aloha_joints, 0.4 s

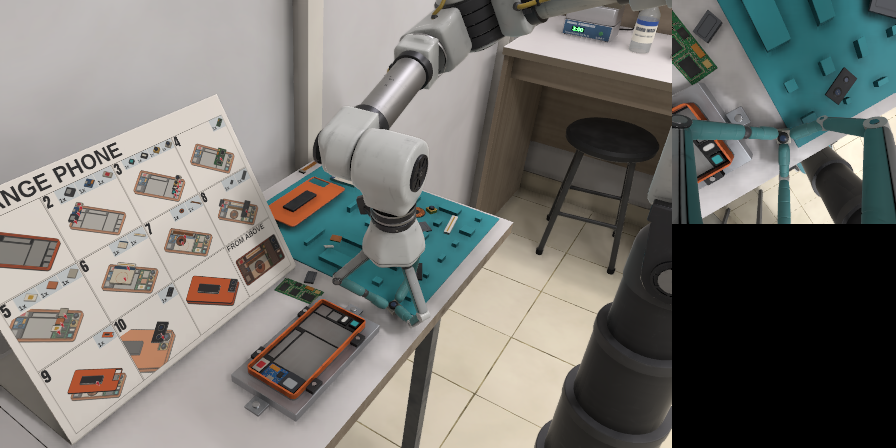R joints 69 10 -105 96 -113 85 62, 330 47 -10, -1 -17 -98, -86 -50 9, 16, tips 0 -15 167, 13 8 167, -12 7 167. Torso joints 437. Base. Camera 50 680 626, 43 -70 -56, -84 -54 3
[1.209, 0.179, -1.828, 1.684, -1.972, 1.487, 1.077, 0.09, 0.000, -0.015, 0.167, 0.013, 0.008, 0.167, -0.012, 0.007, 0.167, 0.437, 0.000, 0.000, 0.000]

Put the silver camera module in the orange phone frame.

[1.239, 0.186, -1.806, 1.718, -1.943, 1.518, 1.088, 0.01, 0.000, -0.011, 0.165, 0.010, 0.004, 0.165, -0.010, 0.004, 0.165, 0.437, 0.000, 0.000, 0.000]
